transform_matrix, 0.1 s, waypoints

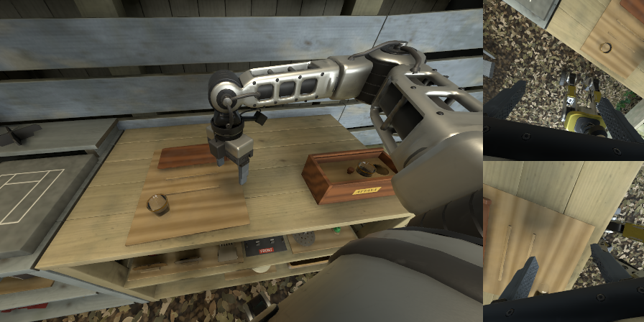R 390 -156 172, 0 0 -100, -96 -27 0, 80. L 361 259 506, 0 0 -100, 0 -100 0, 110. Base. Head -28 44. Camera 112 -39 496, 63 -34 -70, -47 -88 0
right matrix: 0.269 -0.963 -0.001 0.390 -0.963 -0.269 -0.005 -0.156 0.004 0.003 -1.000 0.172; gripper: 0.080
left matrix: 1.000 0.000 0.000 0.361 0.000 -1.000 0.001 0.259 0.000 -0.001 -1.000 0.506; gripper: 0.110
base: 0.000 0.000 0.000
head: -0.492 0.769

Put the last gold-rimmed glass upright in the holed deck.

right matrix: 0.335 -0.942 -0.001 0.418 -0.942 -0.335 -0.005 -0.061 0.004 0.003 -1.000 0.172
left matrix: 1.000 0.000 0.000 0.361 0.000 -1.000 0.000 0.258 0.000 0.000 -1.000 0.507
head: -0.487 0.761
